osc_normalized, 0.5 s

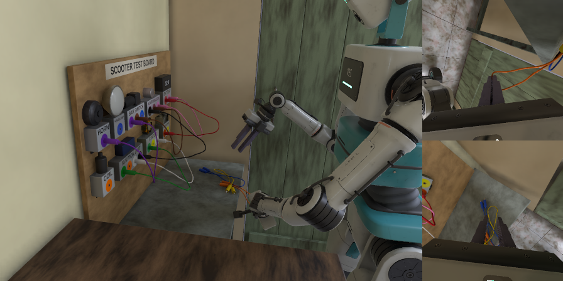R 459 -342 863, 55 1 -83, -75 -43 -50, 26. L 329 -172 653, -7 -77 -63, 50 -57 64, 2. Base. Camera 372 908 1320, 15 -93 -33, -98 -17 3

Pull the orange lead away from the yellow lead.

[0.000, 0.000, 0.000, 0.000, 0.000, 0.000, 0.59, -0.017, 0.000, 0.350, 0.033, -0.127, -0.052, 1.00, 0.000, 0.000, 0.000]
